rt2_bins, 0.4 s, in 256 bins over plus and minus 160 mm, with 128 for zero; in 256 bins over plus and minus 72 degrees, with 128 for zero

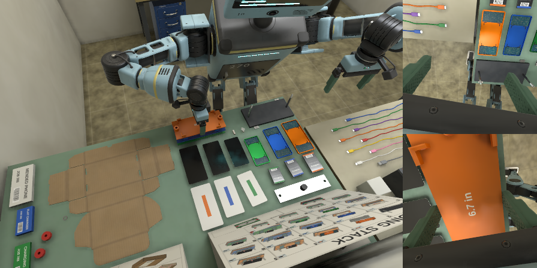R 352 -274 60, 0 0 -100, -99 -16 0, 92. L 427 218 280, 0 0 -100, 0 -100 0, 110. Base. Camera 901 -342 867, -52 7 -85, 14 99 0

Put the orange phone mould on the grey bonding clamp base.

0 121 180 168 128 128 128 66 128 128 128 128 128 128 0 128 128 128
